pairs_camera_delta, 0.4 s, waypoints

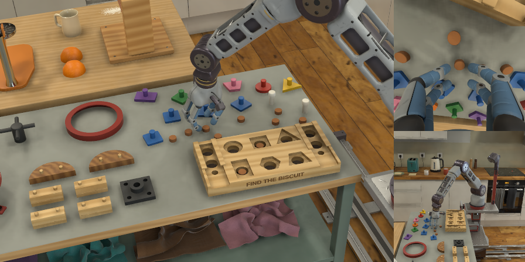R 18 -32 1802, -5 68 73, -85 35 -38, 32, tips 18 -24 147, 18 24 147, -18 24 147, -18 -24 147. Base. Camera 1126, -5 -78 -62

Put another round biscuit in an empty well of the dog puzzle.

position x=+0 y=+8 z=+6 rotation rx=+0.1 ry=-0.5 rz=+0.0 grip=-29 thumb thumb_x=+0 thumb_y=+12 thumb_z=-2 index index_x=+0 index_y=-15 index_z=-3 middle middle_x=+0 middle_y=-15 middle_z=-3 ring ring_x=+0 ring_y=+15 ring_z=-3
